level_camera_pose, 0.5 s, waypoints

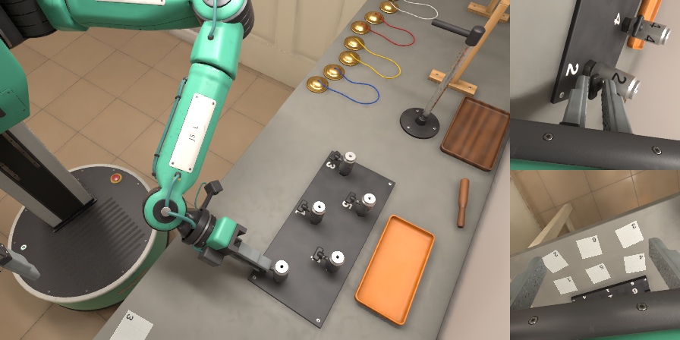R -338 454 75, 0 100 0, 70 0 72, 110. L 7 652 183, 80 52 -31, 49 -86 -16, 15. Camera 694, 0 86 51, 100 1 0
R416613269500600500570500572110 L502663296580552469549414484015

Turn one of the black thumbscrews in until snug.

L502663296579552469490461408015
